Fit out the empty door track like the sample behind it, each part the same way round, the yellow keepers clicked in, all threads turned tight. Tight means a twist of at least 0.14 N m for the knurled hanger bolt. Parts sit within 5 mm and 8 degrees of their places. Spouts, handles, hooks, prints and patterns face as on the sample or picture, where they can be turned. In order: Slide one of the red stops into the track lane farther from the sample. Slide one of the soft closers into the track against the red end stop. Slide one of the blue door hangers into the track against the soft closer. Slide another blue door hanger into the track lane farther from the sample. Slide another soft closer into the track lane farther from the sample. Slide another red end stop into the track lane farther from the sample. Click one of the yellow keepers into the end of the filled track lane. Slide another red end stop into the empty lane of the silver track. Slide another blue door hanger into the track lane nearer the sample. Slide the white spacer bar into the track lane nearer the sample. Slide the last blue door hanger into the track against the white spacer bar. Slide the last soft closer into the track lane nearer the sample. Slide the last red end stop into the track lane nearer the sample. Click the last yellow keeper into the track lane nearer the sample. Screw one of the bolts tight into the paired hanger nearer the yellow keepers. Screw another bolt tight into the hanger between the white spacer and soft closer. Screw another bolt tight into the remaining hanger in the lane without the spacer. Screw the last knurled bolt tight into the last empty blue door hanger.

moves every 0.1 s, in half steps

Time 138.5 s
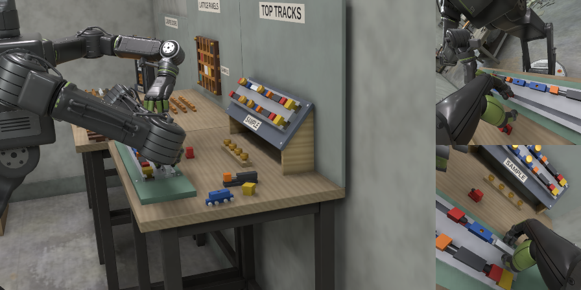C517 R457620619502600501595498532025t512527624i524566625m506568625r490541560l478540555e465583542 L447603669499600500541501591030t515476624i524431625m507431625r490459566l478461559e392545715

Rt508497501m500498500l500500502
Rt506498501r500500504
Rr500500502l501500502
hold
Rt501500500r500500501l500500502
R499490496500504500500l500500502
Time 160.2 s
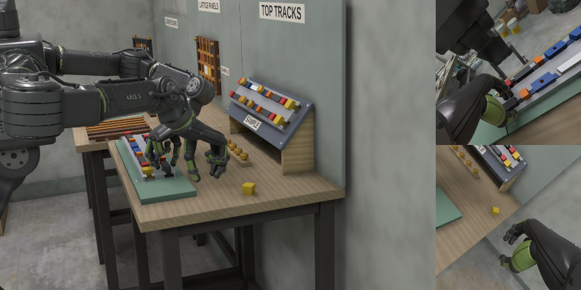C517 R489603541500600500582500558031t515524624i524570625m506570625r490540566l478539559e426545464 L456620617496600500597504525029t515476624i523432625m506432625r490458559l478459554e433559673

L496496503r500501504l500501503
Lr499499503l500500503
Lr500500502l500500502
Lr500501503
hold
Ll501500501
hold
L498500500
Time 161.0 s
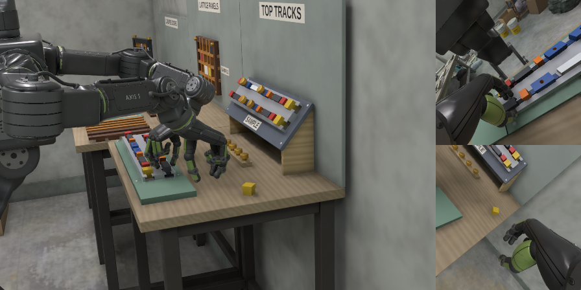C517 R489603541500600500582500557031t515524624i524570625m506570625r490540566l478539559e426545464 L456620618496600500597504525028t515475624i523432625m506432625r490460566l479461559e433559673

hold
hold
L498498500
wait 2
L499482506e502484502
L503466516t500502500i500498500m500498500
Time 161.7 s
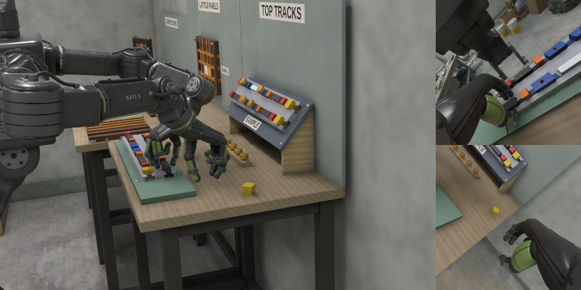C517 R489603541500600500582500557031t515524624i524570625m506570625r490540566l478539559e426545464 L456619618496600500597504525028t515475624i523432625m506432625r490460566l479460559e433558673

L511466545500502500500
L522474575500504500500
L529484595
L531494602500504500500e484486529
L531498604e493472519
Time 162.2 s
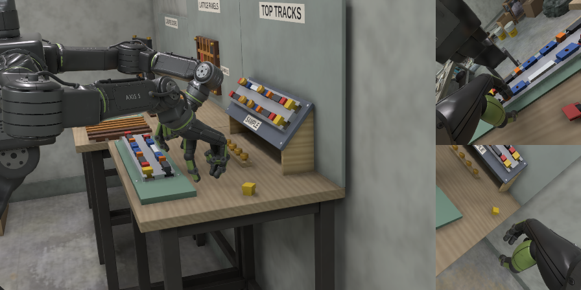C517 R489603542500600500582500558031t515524624i524570625m506570625r490540566l478539559e426545464 L463613638496600499597504523032t515477624i523430625m506430625r490460566l479460559e430554681

L533500602500504500500e496474511
L529508595
L524514583502504498500
L513516555
L506510523
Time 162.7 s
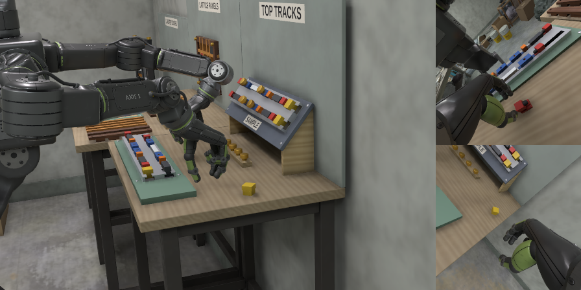C517 R489603542500600500582500557031t515524624i524570625m506570625r490540566l478539559e426545464 L471616661497600499598504520032t515477624i523430625m506430625r490460566l479460559e429552683

L501504506
hold
L496498501500500500500
hold
L496502501
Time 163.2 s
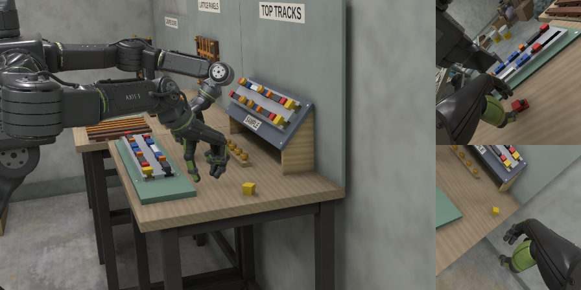C517 R489603541500600500582500557031t515524624i524570625m506570625r490540566l478539559e426545464 L471617662496600499598504520032t515477624i523430625m506430625r490460566l479460559e429552682

L496520501
L498536500
L498530500
L498516500
L496506501500498500500
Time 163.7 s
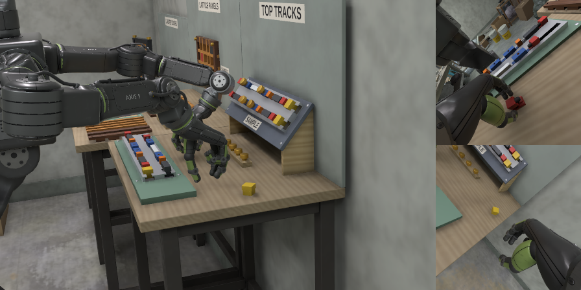C517 R489603541500600500582500558031t515524624i524570625m506570625r490540566l478539559e426545464 L471624662496600499598504520032t515477624i523430625m506430625r490460566l479460559e430556681

hold
hold
Lt500494500i500504500m500505500
hold
Li500504500m500505500
Lt500495500i500504500m500505500
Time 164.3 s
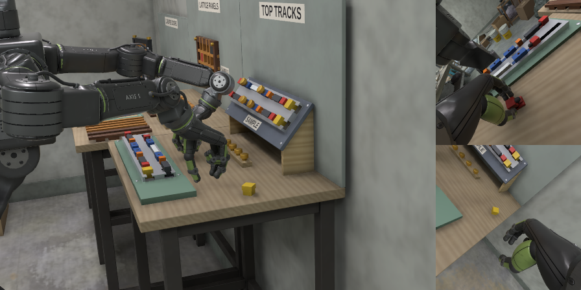C517 R489603541500600500582500557031t515524624i524570625m506570625r490540566l478539559e426545464 L471624662496600499598504520022t515472624i523434625m506434625r490460566l479460559e430556681

Li500504500m500505500
Lt500496500i500504500m500505500
Lt500501500i500505500m500500499
Lt501492498i500503499m500504498
Lt502483495i499505498m500507497r500500497l500500498
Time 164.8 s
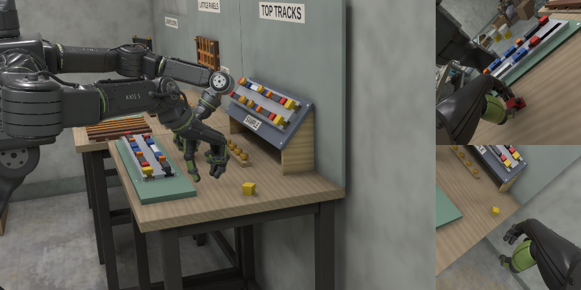C517 R489603541500600500582500557031t515524624i524570625m506570625r490540566l478539559e426545464 L471624662496600499598504520018t515471625i524438626m506438625r490460566l479460559e430556681

Lt503476492i499508497m499510496
L498496500t502478492r500500497l500500497
L498482498i498510497m499511496r500500497
L497464492r500500497l501499498e502476502
L491442471500502500500r500500497l501499498
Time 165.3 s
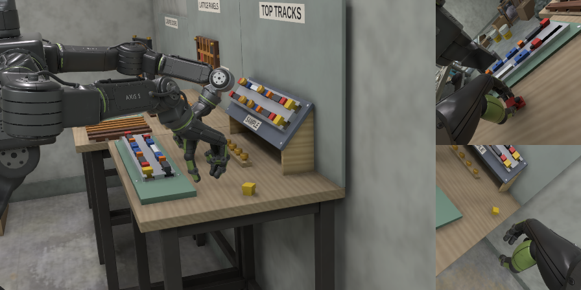C517 R489603542500600500582500558031t515524624i524570625m506570625r490540566l478539559e426545464 L471620661496600499598504520014t515467624i523437625m506438626r490460561l479460555e430554681

L489430443500504500500
L487442419i499511496m500511495r500499497l500500498e515464479
L485462405500504500500e519466469
L482480402t501480493l500500498e520484462
R498496502 L482494402498504500500r499499498l500499498e521498456
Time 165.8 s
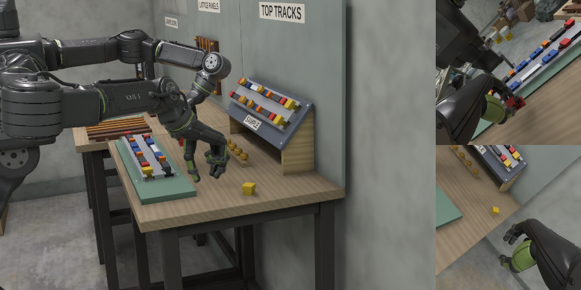C517 R489603541500600500582500557031t515524624i524570625m506570625r490540566l478539559e426545464 L468607639496600500598503517014t515468624i523438625m506438625r490459558l479460552e433545676

L482500402498504500500e522504450
L484498401e521506444
L482498402498504500500i499510497r500498499e522504438
L482500402e520508434
Re500496500 L483516409500504500500e514534435
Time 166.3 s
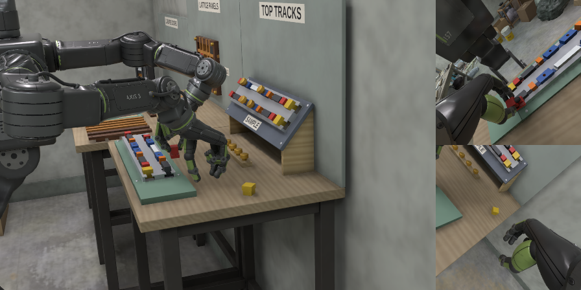C517 R489603542500600500582500558031t515524624i524570625m506570625r490540566l478539559e426546464 L464608611496600500599504513014t515468624i524438625m506438625r490457556l478459551e439547660

L488532423e510544436
L492546451e503540455
L495552479e498550474
L495538495
L496516501
